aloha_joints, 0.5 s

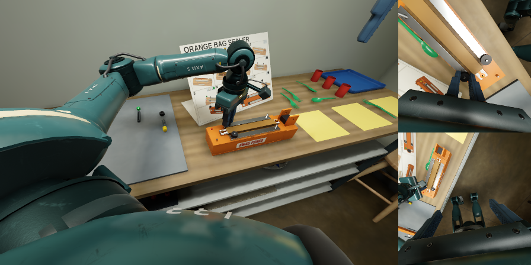R joints 149 14 -118 76 -34 98 -129, 412 -65 384, 0 0 -100, 0 -100 0, 110. L joints 82 42 -77 99 -94 99 -40, 475 184 88, 0 0 -100, -99 11 0, 20. Torso joints 324. Base. Head 34 46. Camera 96 46 433, 57 39 -72, 57 -82 0
[1.437, 0.726, -1.338, 1.728, -1.649, 1.727, -0.693, 0.18, 2.595, 0.244, -2.067, 1.323, -0.595, 1.711, -2.254, 1.00, 0.324, 0.000, 0.000, 0.000, 0.601, 0.800]

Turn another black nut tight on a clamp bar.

[1.448, 0.729, -1.349, 1.728, -1.641, 1.719, -1.753, 0.14, 2.596, 0.245, -2.067, 1.325, -0.595, 1.710, -2.254, 1.00, 0.324, 0.000, 0.000, 0.000, 0.600, 0.799]
